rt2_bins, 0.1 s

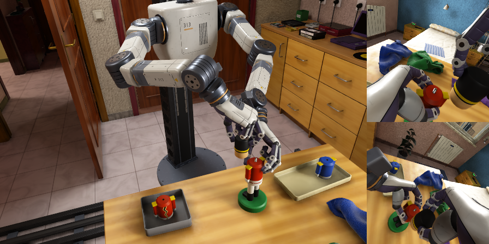R 717 -251 251, -1 3 -100, 77 63 1, 33, tips 15 23 124, 24 71 125, 6 72 124, -10 43 56, -22 42 50. L 741 -211 153, 26 -75 -61, -95 -32 0, 41, tips 16 -18 124, 25 -74 125, 7 -73 125, -10 -42 57, -22 -41 51. Base. Camera 1168 -683 697, -74 41 -53, 52 85 -7

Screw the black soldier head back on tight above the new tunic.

0 131 133 128 128 128 141 208 128 130 127 128 127 128 128 127 128 128 128 128 128 128 128 128 128 128 128 128 128 185 128 128 128 128 128 128 128 128 128 128 128 128 128 128 128 128 128 128
